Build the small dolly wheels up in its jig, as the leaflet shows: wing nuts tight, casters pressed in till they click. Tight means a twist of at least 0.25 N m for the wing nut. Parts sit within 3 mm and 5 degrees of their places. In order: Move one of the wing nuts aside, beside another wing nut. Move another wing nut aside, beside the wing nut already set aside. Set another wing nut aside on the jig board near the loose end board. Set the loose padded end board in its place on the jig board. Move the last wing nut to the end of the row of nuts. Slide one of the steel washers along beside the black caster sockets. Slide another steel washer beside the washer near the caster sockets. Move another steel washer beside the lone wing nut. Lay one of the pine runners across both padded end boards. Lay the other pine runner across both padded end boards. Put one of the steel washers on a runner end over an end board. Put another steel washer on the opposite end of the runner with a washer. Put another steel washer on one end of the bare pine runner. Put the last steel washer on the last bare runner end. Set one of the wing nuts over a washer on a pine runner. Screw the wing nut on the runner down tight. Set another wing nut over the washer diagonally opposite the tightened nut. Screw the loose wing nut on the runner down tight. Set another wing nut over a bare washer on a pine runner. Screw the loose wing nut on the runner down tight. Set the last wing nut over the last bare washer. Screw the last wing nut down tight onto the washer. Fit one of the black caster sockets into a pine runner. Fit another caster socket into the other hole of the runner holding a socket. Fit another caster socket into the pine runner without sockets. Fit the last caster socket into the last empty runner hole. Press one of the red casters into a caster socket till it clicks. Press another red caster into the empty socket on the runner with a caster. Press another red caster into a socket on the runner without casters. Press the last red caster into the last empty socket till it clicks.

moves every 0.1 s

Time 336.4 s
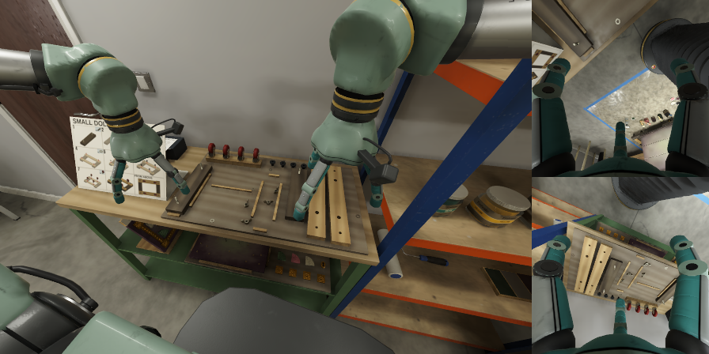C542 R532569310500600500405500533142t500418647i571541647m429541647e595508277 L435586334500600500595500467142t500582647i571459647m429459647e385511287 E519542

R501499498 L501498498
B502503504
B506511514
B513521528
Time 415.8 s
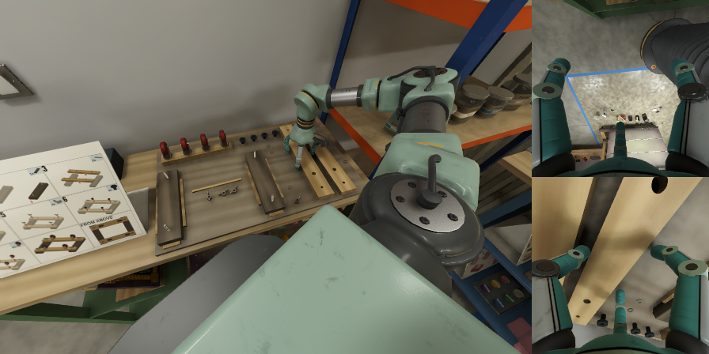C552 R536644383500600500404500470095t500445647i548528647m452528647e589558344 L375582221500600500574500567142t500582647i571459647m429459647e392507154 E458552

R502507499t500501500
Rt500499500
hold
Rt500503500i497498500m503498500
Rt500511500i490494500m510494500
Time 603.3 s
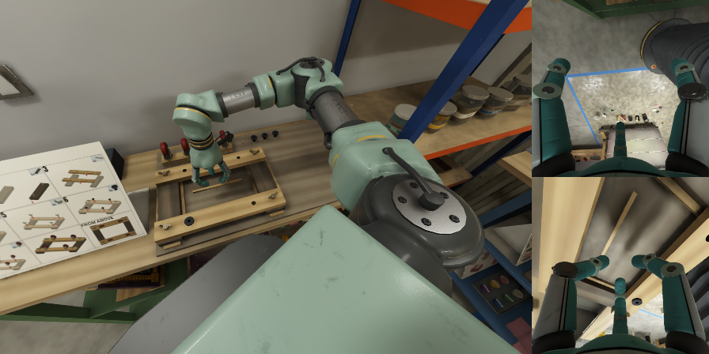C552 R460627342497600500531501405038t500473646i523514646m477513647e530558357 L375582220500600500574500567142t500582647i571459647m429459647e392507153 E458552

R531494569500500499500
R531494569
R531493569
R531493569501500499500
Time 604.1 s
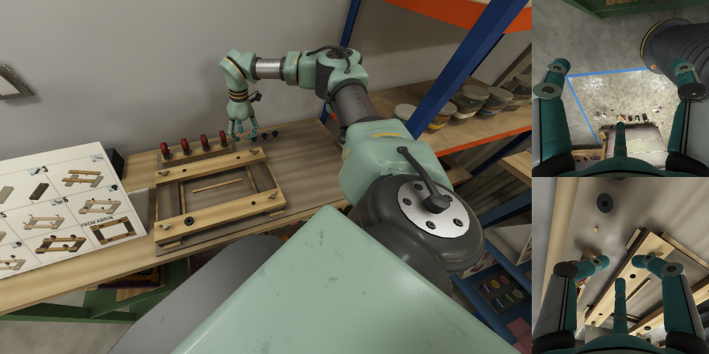C552 R483623394499600499531500405038t500473646i523514646m477513647e544554358 L375582220500600500574500567142t500582647i571459647m429459647e392507153 E458552

R527506559501500499500
R522517549
R515525531
R508526516
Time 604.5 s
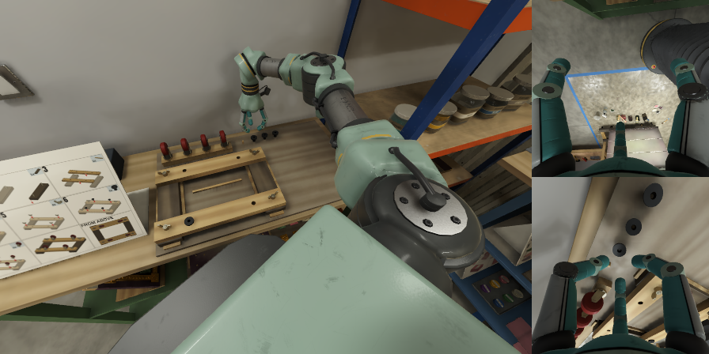C552 R490628409500600499531499405038t500473646i523514646m477513647e537557358 L375582220500600500574500567142t500582647i571459647m429459647e392507153 E458552

R503517505
hold
hold
hold
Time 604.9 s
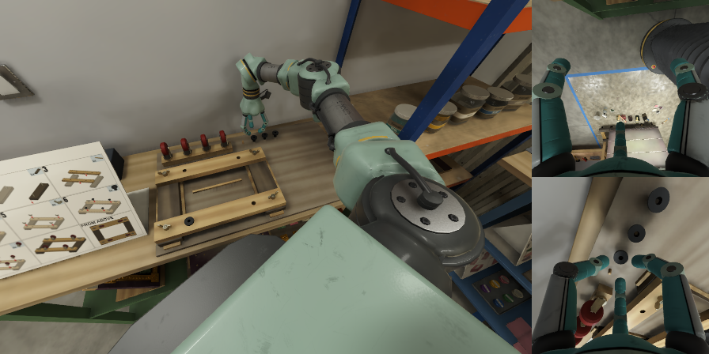C552 R490633411500600500531500405038t500473646i523514646m477513647e535560358 L375582220500600500574500567142t500582647i571459647m429459647e392507153 E458552

hold
R501499499
hold
R501506498
R500517498
R501525498
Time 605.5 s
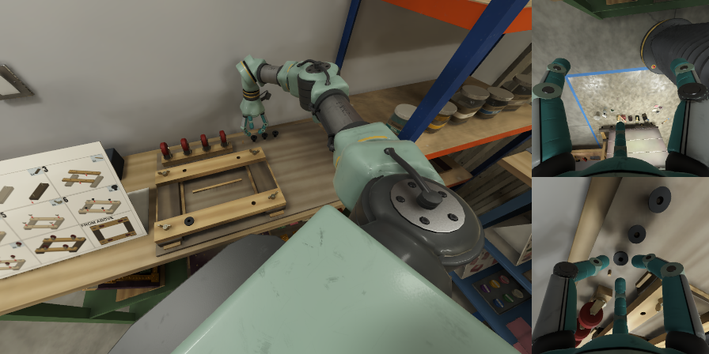C552 R490635411500600500531500405038t500473646i523514646m477513647e535561357 L375582220500600500574500567142t500582647i571459647m429459647e392507153 E458552

R501525498
R501518499
R501509499500500500500
hold
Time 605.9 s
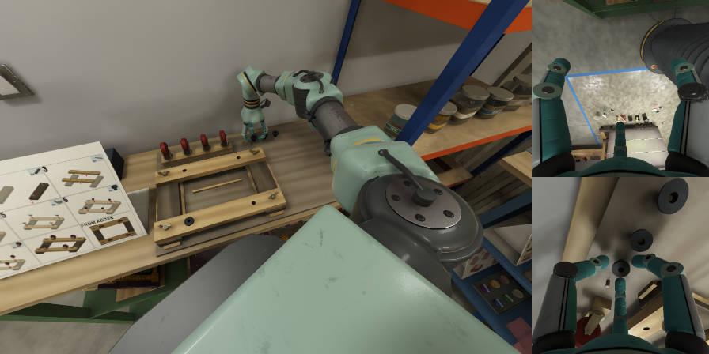C552 R490643411500600500531500405038t500473646i523514646m477513647e533566357 L375582220500600500574500567142t500582647i571459647m429459647e392507153 E458552

R501499498
Rt500504500i496498500m505497500
hold
Rt500504500i496498500m505497500
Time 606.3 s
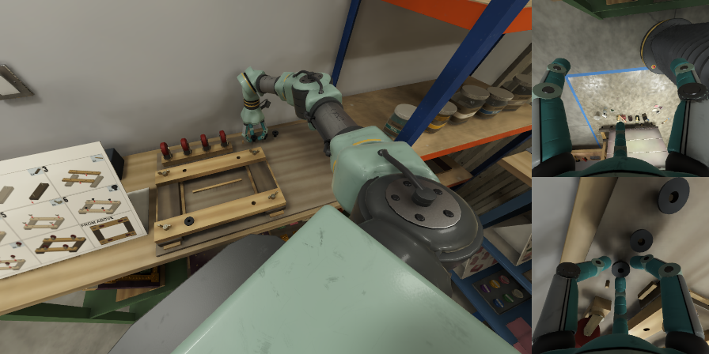C552 R490643411500600500531500405032t500476646i521512646m480511647e533566357 L375582220500600500574500567142t500582647i571459647m429459647e392507153 E458552

Rt500504500i496497500
Rt500504499i494496498m507496497
Rt500518491i477486486m524486485
Rt500503499i495497498m505497498
